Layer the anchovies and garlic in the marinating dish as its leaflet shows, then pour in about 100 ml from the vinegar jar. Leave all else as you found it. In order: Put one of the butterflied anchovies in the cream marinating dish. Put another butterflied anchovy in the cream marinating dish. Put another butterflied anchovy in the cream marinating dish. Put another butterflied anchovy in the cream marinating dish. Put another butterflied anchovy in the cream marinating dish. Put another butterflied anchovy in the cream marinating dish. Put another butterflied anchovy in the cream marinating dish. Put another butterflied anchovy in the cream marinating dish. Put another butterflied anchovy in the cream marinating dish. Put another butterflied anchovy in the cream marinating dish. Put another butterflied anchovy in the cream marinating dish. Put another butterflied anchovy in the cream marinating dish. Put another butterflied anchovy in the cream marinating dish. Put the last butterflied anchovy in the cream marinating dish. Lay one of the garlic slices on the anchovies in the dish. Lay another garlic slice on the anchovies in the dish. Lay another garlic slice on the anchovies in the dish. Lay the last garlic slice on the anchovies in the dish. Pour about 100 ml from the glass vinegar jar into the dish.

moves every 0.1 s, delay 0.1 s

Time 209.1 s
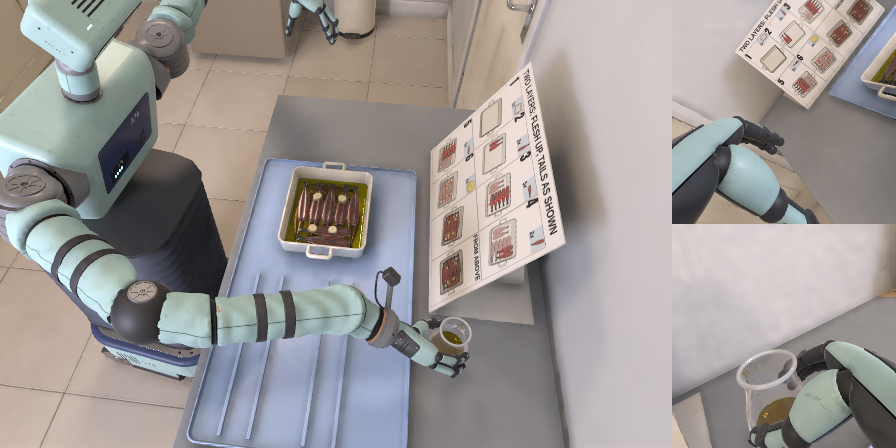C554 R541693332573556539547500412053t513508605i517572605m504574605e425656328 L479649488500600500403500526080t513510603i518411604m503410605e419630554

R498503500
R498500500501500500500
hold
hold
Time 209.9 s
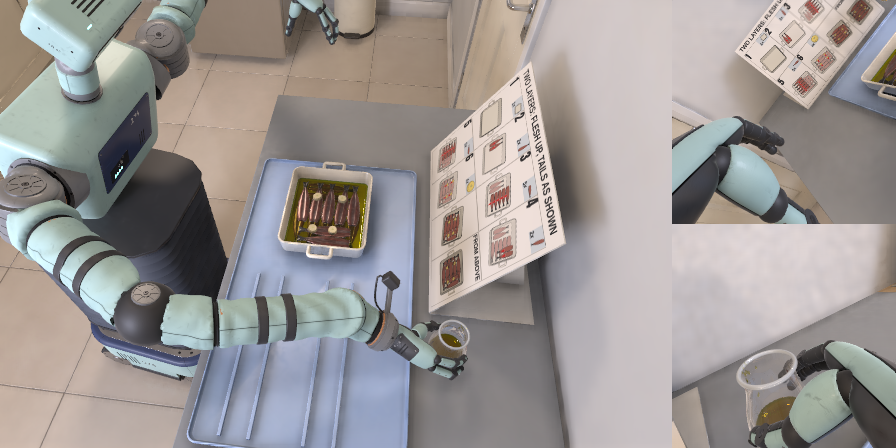C554 R541694332573555539547501412053t513508605i517572605m504574605e425657328 L479649488500600500403500526080t513510603i518411604m503410605e419630554

R498498501
hold
hold
hold
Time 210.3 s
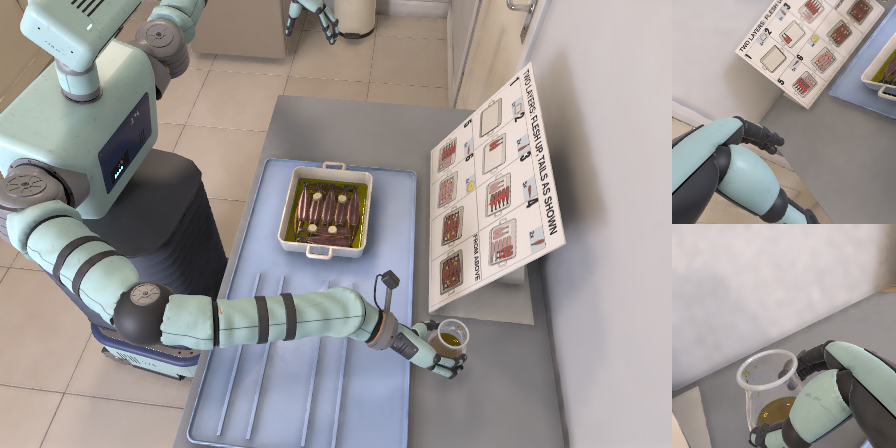C554 R541694333573555539547501412053t513508605i517572605m504574605e425657328 L479649488500600500403500526080t513510603i518411604m503410605e419630554

Rt500511499i499493500m501496499
Rt500499500i500499500m500499500
Ri500501500m500501500
Rt500499500i500502500m500502500
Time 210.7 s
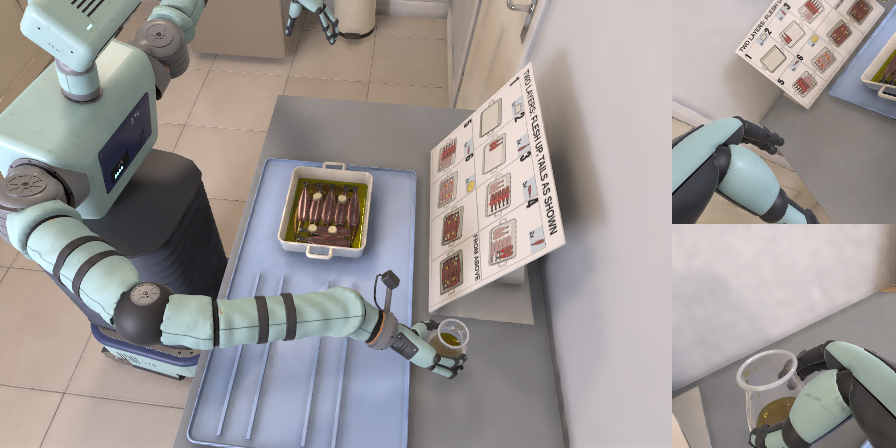C554 R541694333573555539547501412054t512507604i517573605m504574605e425657328 L479649488500600500403500526080t513510603i518411604m503410605e419630554

Rt501499500i500502500m500503500
R498499500t501498500i500503500m500503500
Rt501490500i500508500m500508500
Rt500487499i500511499m500513500
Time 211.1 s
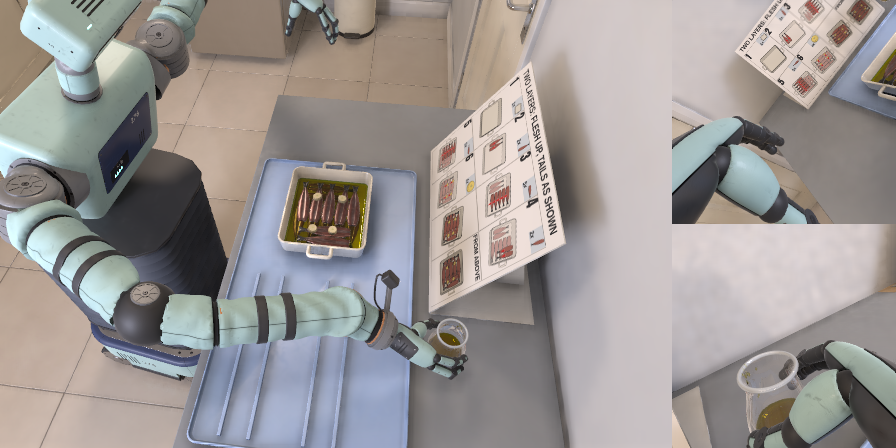C554 R541694333573555539547500412059t513504604i517575605m504577605e425657328 L479649488500600500403500526080t513510603i518411604m503410605e419630554

Rt500487498i500509499
Rt500493499i500507499
hold
hold
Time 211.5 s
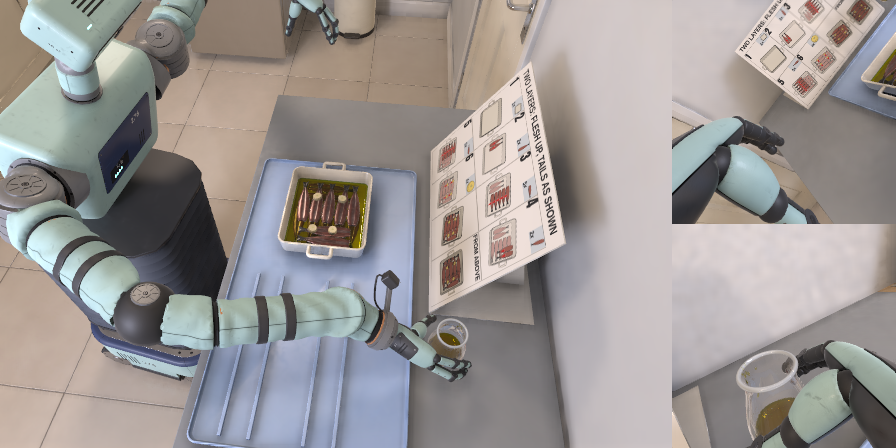C554 R541694333573555539547501412081t513490603i517589604m504589605e425657328 L479649488500600500403500526080t513510603i518411604m503410605e419630554

hold
hold
R496497499
R492494497
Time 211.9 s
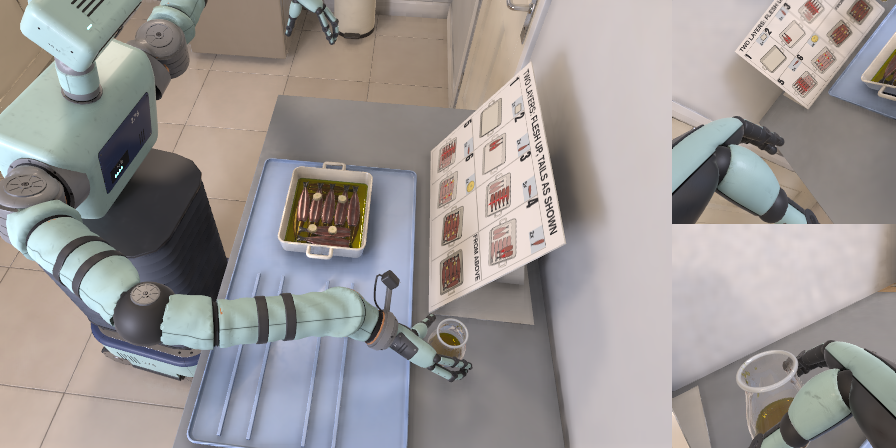C554 R541694333573555539547501412081t513490603i517589604m504590605e425657328 L479649488500600500403500526080t513510603i518411604m503410605e419630554

R486489494
R479484490e485486484
R473479487
R469475485
